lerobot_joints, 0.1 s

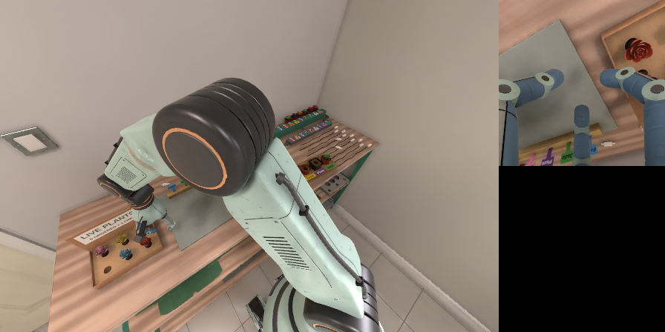R joints -33 26 99 -5 48 0, 418 279 975, 1 1 -100, 81 59 1, 44, tips 0 -30 147, 26 15 146, -26 15 146. Torso joints 283. Base. Head -33 46. Camera 39 166 1535, 58 -38 -72, -55 -84 0
{"j1.pos": -33.2, "j2.pos": 26.2, "j3.pos": 98.6, "j4.pos": -5.2, "j5.pos": 48.3, "j6.pos": 0.5, "grip.pos": 31, "thumb_x.pos": 0.0, "thumb_y.pos": -29.9, "thumb_z.pos": 146.9, "index_x.pos": 25.9, "index_y.pos": 14.7, "index_z.pos": 146.1, "middle_x.pos": -25.8, "middle_y.pos": 14.9, "middle_z.pos": 146.2, "t1.pos": 282.9, "forward.pos": 0.0, "left.pos": 0.0, "turn_left.pos": 0.0, "pan.pos": -33.3, "tilt.pos": 46.2}

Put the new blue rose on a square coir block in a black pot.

{"j1.pos": -37.7, "j2.pos": 31.1, "j3.pos": 90.4, "j4.pos": -5.5, "j5.pos": 52.0, "j6.pos": 5.8, "grip.pos": 31, "thumb_x.pos": 0.0, "thumb_y.pos": -29.9, "thumb_z.pos": 146.9, "index_x.pos": 26.1, "index_y.pos": 14.7, "index_z.pos": 146.0, "middle_x.pos": -25.9, "middle_y.pos": 15.0, "middle_z.pos": 146.1, "t1.pos": 282.9, "forward.pos": -0.1, "left.pos": 0.0, "turn_left.pos": 0.0, "pan.pos": -33.3, "tilt.pos": 46.2}
